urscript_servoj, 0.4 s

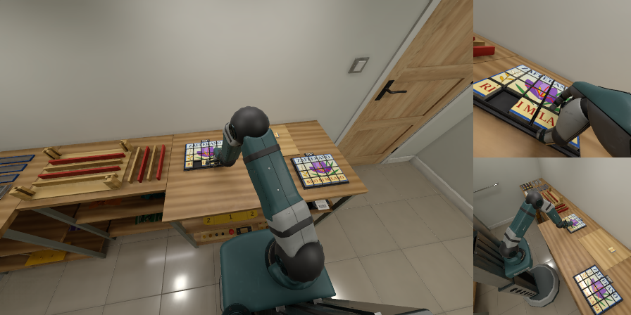R joints -18 49 110 -26 26, 620 211 34, 13 31 -94, 99 -4 12, 30, tips 15 16 124, 15 76 125, 7 45 63. Torso joints 650. Base. Head -8 51. Camera 15 162 796, 62 -9 -78, -14 -99 0
servoj([-0.3124, 0.8524, 1.9197, -0.4537, 0.4482])
rq_move(175)
set_thumb([0.015, 0.016, 0.124])
set_index([0.015, 0.076, 0.125])
set_middle([0.007, 0.045, 0.063])
set_torso([0.650])
set_base([0.000, 0.000, 0.0000])
set_head([-0.1411, 0.8907])

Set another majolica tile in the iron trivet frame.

servoj([-0.3054, 0.8317, 1.9260, -0.4397, 0.4435])
rq_move(160)
set_thumb([0.015, 0.013, 0.124])
set_index([0.015, 0.083, 0.125])
set_middle([0.007, 0.044, 0.069])
set_base([0.000, 0.000, 0.0002])
set_head([-0.1413, 0.8897])
